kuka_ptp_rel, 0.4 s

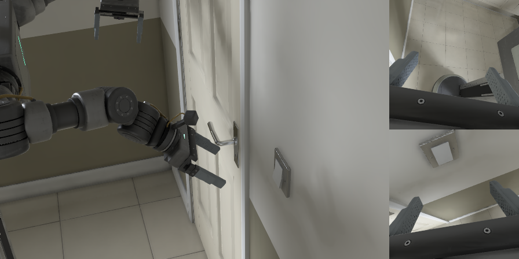R joints -7 114 5 119 -40 -17 -46, 541 -542 1248, 76 -14 -64, -18 -98 0, 110. L joints 93 34 -59 116 -64 33 -82, 411 32 1315, -24 -76 -61, -97 17 18, 110. Torso joints 846. Camera 276 -1566 2104, 17 80 -58, 97 -25 -5

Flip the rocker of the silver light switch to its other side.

END
